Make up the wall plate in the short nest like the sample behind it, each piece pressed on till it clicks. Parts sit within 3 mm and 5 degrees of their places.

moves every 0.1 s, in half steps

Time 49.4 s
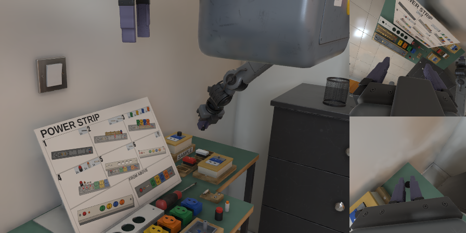C518 R533611589477577559593500536016e603508526 L480513446504600503520497598094e442421380

R511442439
R513462419
R516484406
R516498402
R518502402
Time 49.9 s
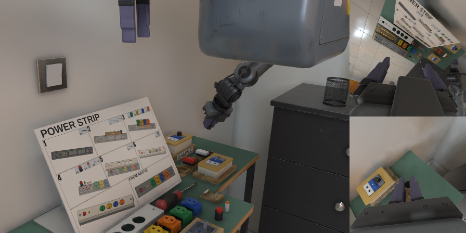C518 R537604565477578559593500536016e612496526 L480513445504600503520497598094e442421380

R518502400
R518500402
R518502402
R518504404
R516508406
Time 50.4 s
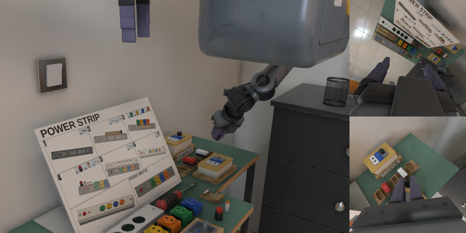C518 R542604540477578559593500536016e615497524 L480513445504600503520497598094e442421380

R514518421
R511530437
R507536463
R501536484
R500524496
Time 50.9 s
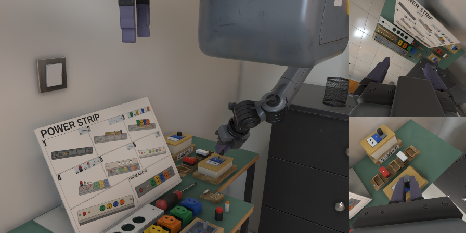C518 R545612526477578559593500536016e615509519 L480513445504600503520497598094e442421380

R500510500
R500504502
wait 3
R500500500
hold
hold
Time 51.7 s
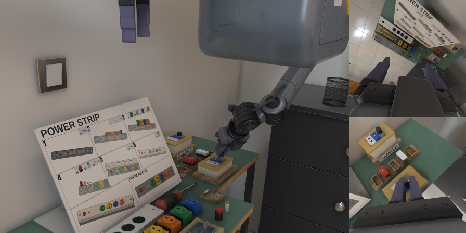C518 R545613526477578559593500536016e614510519 L480513445504600503520497598094e442421380

R497502508
R493504517
R493502519
R495502514
R497504506
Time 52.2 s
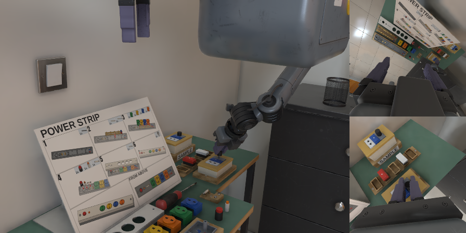C518 R543614529477578559593500536016e614509520 L480513445504600503520497598094e442421380

R498506502
R500508500
R500510500
R500508500
hold
